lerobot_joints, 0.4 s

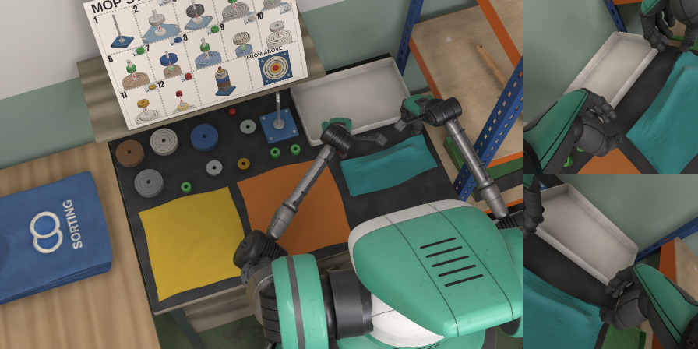R joints 29 18 -23 82 22 -71 7, 561 -180 74, -11 -3 -99, 97 21 -11, 26, tips 15 26 124, 21 68 125, 4 68 125, -12 68 121, -28 70 109. L joints 35 12 -46 83 18 -72 34, 523 9 73, -13 -3 -99, -97 20 12, 27, tips 15 -26 124, 21 -68 125, 4 -67 125, -13 -68 122, -28 -70 109. Torso joints 358. Base. Camera -261 254 1709, 41 -1 -91, -12 -99 -4
{"right_j1.pos": 28.7, "right_j2.pos": 18.5, "right_j3.pos": -22.8, "right_j4.pos": 81.9, "right_j5.pos": 22.0, "right_j6.pos": -70.6, "right_j7.pos": 7.1, "right_grip.pos": 27, "right_thumb_x.pos": 15.3, "right_thumb_y.pos": 26.3, "right_thumb_z.pos": 124.5, "right_index_x.pos": 20.9, "right_index_y.pos": 67.6, "right_index_z.pos": 125.2, "right_middle_x.pos": 4.2, "right_middle_y.pos": 67.7, "right_middle_z.pos": 124.8, "right_ring_x.pos": -12.4, "right_ring_y.pos": 67.7, "right_ring_z.pos": 121.4, "right_little_x.pos": -27.6, "right_little_y.pos": 70.0, "right_little_z.pos": 108.9, "left_j1.pos": 35.2, "left_j2.pos": 11.9, "left_j3.pos": -45.6, "left_j4.pos": 82.6, "left_j5.pos": 18.0, "left_j6.pos": -71.7, "left_j7.pos": 33.6, "left_grip.pos": 28, "left_thumb_x.pos": 15.1, "left_thumb_y.pos": -26.0, "left_thumb_z.pos": 124.1, "left_index_x.pos": 21.1, "left_index_y.pos": -67.8, "left_index_z.pos": 125.3, "left_middle_x.pos": 4.0, "left_middle_y.pos": -67.3, "left_middle_z.pos": 125.2, "left_ring_x.pos": -12.6, "left_ring_y.pos": -68.0, "left_ring_z.pos": 121.7, "left_little_x.pos": -27.7, "left_little_y.pos": -69.6, "left_little_z.pos": 109.3, "t1.pos": 358.1, "forward.pos": 0.0, "left.pos": 0.0, "turn_left.pos": 0.0}

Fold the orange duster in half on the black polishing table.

{"right_j1.pos": 26.3, "right_j2.pos": 19.7, "right_j3.pos": -21.9, "right_j4.pos": 86.6, "right_j5.pos": 21.6, "right_j6.pos": -70.3, "right_j7.pos": 8.1, "right_grip.pos": 27, "right_thumb_x.pos": 15.2, "right_thumb_y.pos": 25.6, "right_thumb_z.pos": 124.6, "right_index_x.pos": 20.9, "right_index_y.pos": 68.2, "right_index_z.pos": 125.3, "right_middle_x.pos": 4.2, "right_middle_y.pos": 67.8, "right_middle_z.pos": 124.8, "right_ring_x.pos": -12.8, "right_ring_y.pos": 67.3, "right_ring_z.pos": 121.3, "right_little_x.pos": -27.6, "right_little_y.pos": 70.1, "right_little_z.pos": 108.9, "left_j1.pos": 33.8, "left_j2.pos": 13.1, "left_j3.pos": -46.1, "left_j4.pos": 87.1, "left_j5.pos": 15.0, "left_j6.pos": -72.6, "left_j7.pos": 36.0, "left_grip.pos": 28, "left_thumb_x.pos": 15.0, "left_thumb_y.pos": -26.2, "left_thumb_z.pos": 124.0, "left_index_x.pos": 21.1, "left_index_y.pos": -67.7, "left_index_z.pos": 125.3, "left_middle_x.pos": 4.1, "left_middle_y.pos": -68.0, "left_middle_z.pos": 125.5, "left_ring_x.pos": -12.7, "left_ring_y.pos": -67.2, "left_ring_z.pos": 121.6, "left_little_x.pos": -27.3, "left_little_y.pos": -69.7, "left_little_z.pos": 109.0, "t1.pos": 358.1, "forward.pos": -0.1, "left.pos": -0.1, "turn_left.pos": 0.0}
